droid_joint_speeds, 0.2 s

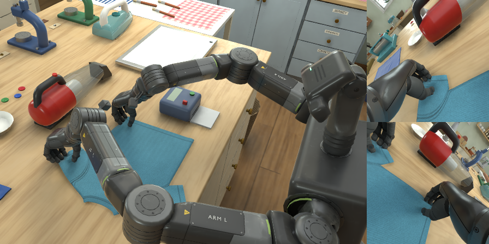R joints 109 16 -93 70 -111 70 -124, 675 -39 896, -2 0 -100, 100 5 -2, 18, tips 15 30 125, 21 64 125, 4 63 125, -12 63 122, -28 65 109. L joints 107 24 -93 59 71 -64 43, 735 175 896, 1 0 -100, -100 -5 -1, 22, tips 15 -28 124, 21 -65 125, 4 -65 125, -12 -64 122, -28 -67 109. Torso joints 170. Camera 185 659 1649, 28 -70 -66, -90 -43 7

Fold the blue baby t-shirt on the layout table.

[0.02, 0.02, 0.00, 0.04, 0.02, 0.04, 0.02, 0.91, 0.000, 0.012, -0.002, 0.000, -0.013, 0.000, 0.000, -0.012, 0.000, 0.000, -0.014, 0.000, 0.000, -0.014, 0.000, 0.01, 0.05, 0.00, 0.10, -0.02, -0.02, 0.06, 0.85, 0.000, -0.005, 0.000, 0.000, 0.012, 0.000, 0.000, 0.012, 0.000, 0.000, 0.014, 0.000, 0.000, 0.013, 0.000, 0.000]
